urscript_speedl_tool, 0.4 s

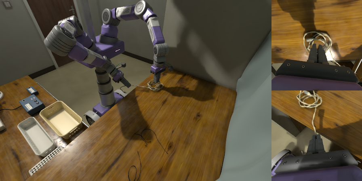R -52 558 684, 68 72 -15, 2 -23 -97, 4. L 146 521 693, 0 100 0, -79 0 -61, 8. Camera 579, 0 66 75, 100 0 0

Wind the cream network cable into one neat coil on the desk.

speedl(in_tool([0.015, 0.003, -0.002, -0.09, 0.21, -2.10]), a=5) # right
rq_move(254) # right
speedl(in_tool([-0.002, -0.001, 0.000, 0.00, 0.00, 0.00]), a=5) # left
rq_move(231) # left
